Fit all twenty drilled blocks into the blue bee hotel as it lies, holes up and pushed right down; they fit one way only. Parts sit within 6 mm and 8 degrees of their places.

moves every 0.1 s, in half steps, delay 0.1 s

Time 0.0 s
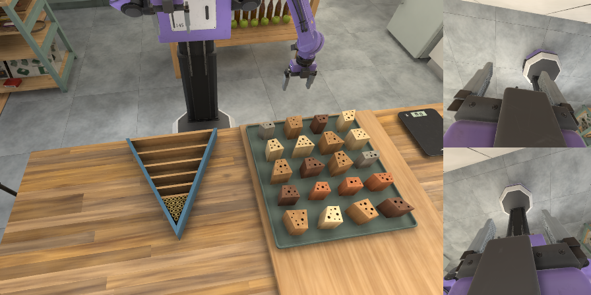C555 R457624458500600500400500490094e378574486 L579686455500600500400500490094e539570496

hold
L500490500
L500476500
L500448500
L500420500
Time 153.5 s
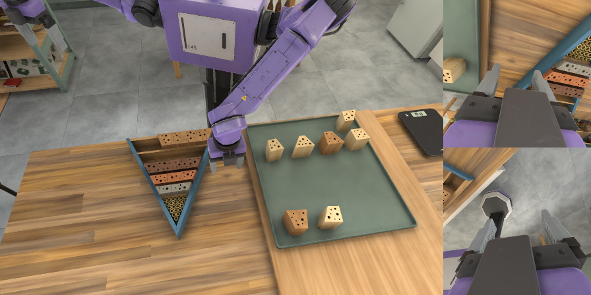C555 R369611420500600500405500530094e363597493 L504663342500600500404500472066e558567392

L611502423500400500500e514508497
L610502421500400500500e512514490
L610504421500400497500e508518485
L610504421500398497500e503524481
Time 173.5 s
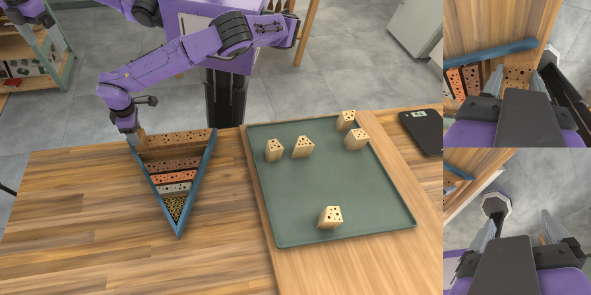C555 R369611420500600500405500530094e363597493 L427671377500600500486501599052e504590396

L500536500e501530484
L501536499
L500530500
L501524501
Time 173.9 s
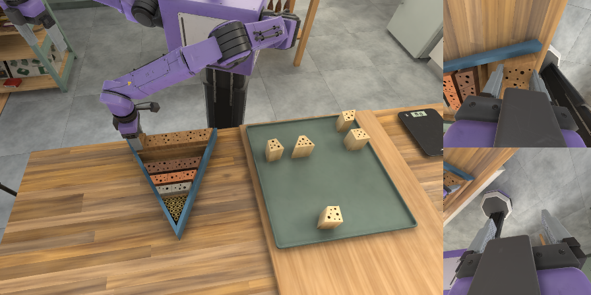C555 R369611420500600500405500530094e363597493 L427678377500600500486500599052e504594394

L501514501
hold
hold
L500502500501500501510
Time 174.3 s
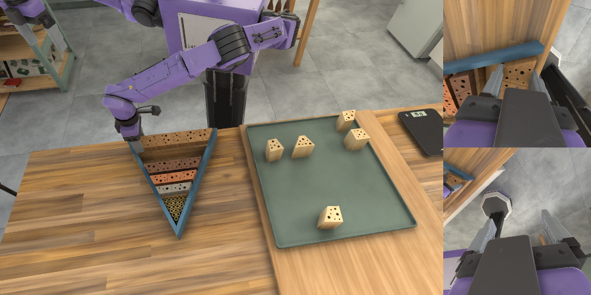C555 R369611420500600500405500530094e363597493 L427680377500600500486500599052e504595394

L500502500500500500507
hold
L500500500500500500500
L500494500
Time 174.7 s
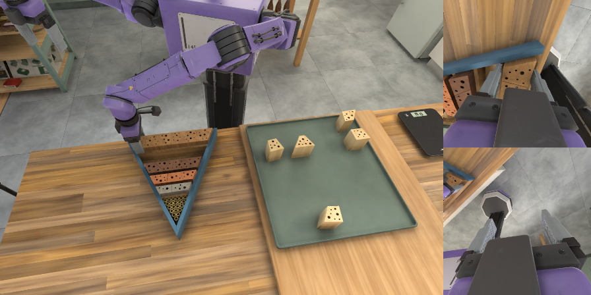C555 R369611420500600500405500530094e363597493 L427680377500600500486500599059e504595393

L500478500
L504456498
L518432492500494500500
L539418484500486500500
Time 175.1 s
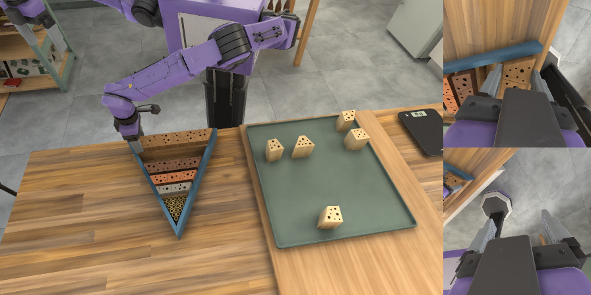C555 R369611420500600500405500530094e363597493 L427676377500600500485500599059e506591394

L571430470500468500500
L600454459500450500500e583434481
L619478449501436499500e591440480
L629490444501426499500e593446484
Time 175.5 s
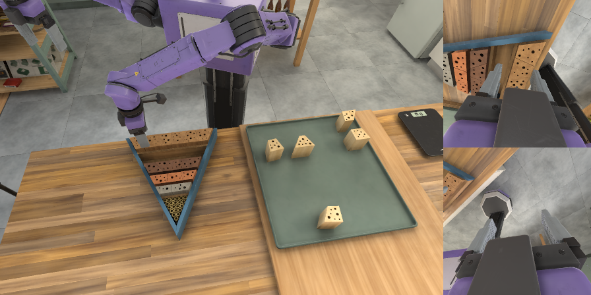C555 R369611420500600500405500530094e363597493 L440665372499600499465501594059e519579391

L630494443501422499500
L629496444501420499500
L629496444501418499500
L631498446501418499500e578464509
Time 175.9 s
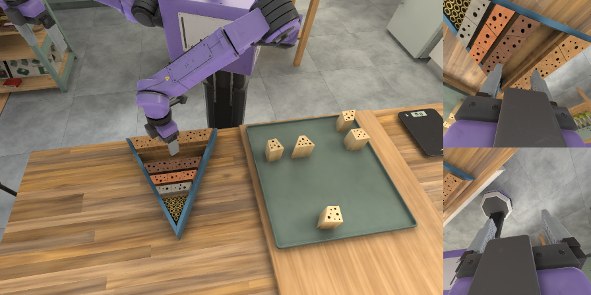C555 R369611420500600500405500530094e363597493 L462664362500600500427500568059e533571391

L631498446500420500500e574470511
L629500444500420500500e570474512
L629498444501420499500e563478514
L629498444501420499500e557482514
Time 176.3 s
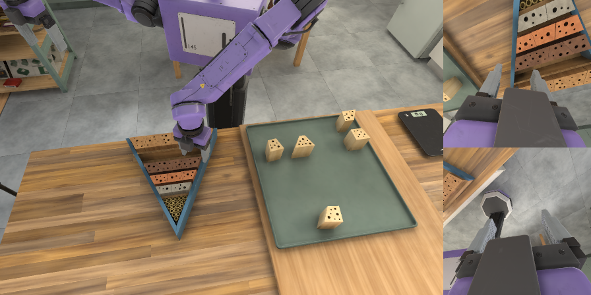C555 R369611420500600500405500530094e363597493 L484663352499600500403499526059e546566393

L629500444501420499500e554484514
L629500444500420500500e549488515
L629500444499420499500e544492511
L628500446500422497500
